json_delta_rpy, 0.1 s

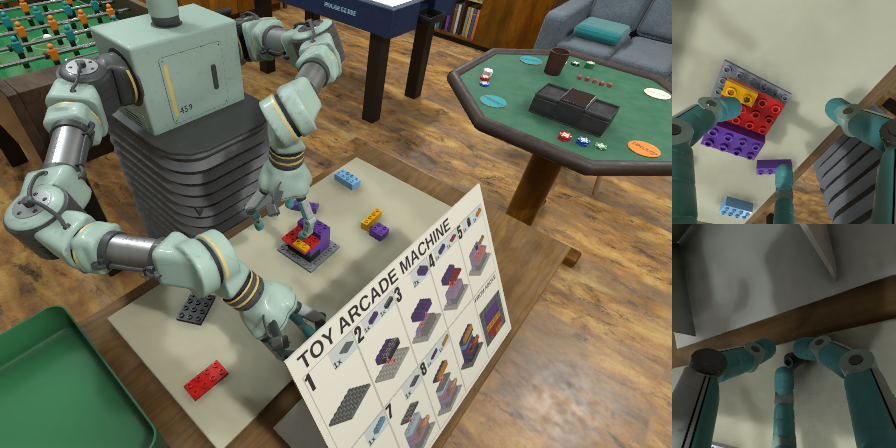R 712 -236 36, 50 39 -78, -61 -48 -63, 20, tips 0 -17 147, 15 9 147, -17 10 147. L 517 -113 105, -10 0 -99, -46 -89 5, 80, tips 0 48 147, 43 -24 147, -41 -24 147. Base. Camera 957 -500 656, -45 56 -69, 75 66 5

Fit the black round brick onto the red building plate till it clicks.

{"right": {"grip": 0.09, "thumb": {"thumb_x": 0.0, "thumb_y": 3.7, "thumb_z": -2.0}, "index": {"index_x": -1.6, "index_y": -0.7, "index_z": -1.9}, "middle": {"middle_x": 0.9, "middle_y": 0.5, "middle_z": -2.0}}, "left": {"position": {"x": -1.0, "y": -0.7, "z": 0.9}, "grip": 0.57}}
